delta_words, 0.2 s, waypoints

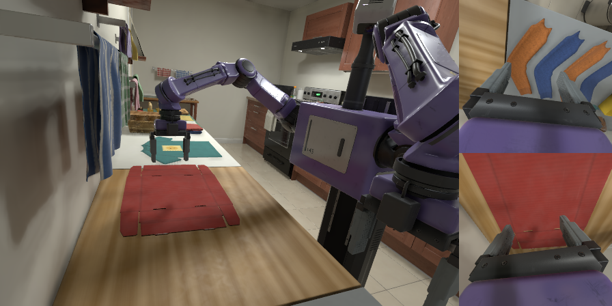R -168 267 741, 6 99 -12, 91 0 41, 94. L 246 224 261, 0 100 0, 40 0 -91, 94. Base. Camera 393, 3 30 95, 99 -11 0

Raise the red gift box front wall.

R near 1 tipaway 0 L right 1 tipaway 0 B500500464
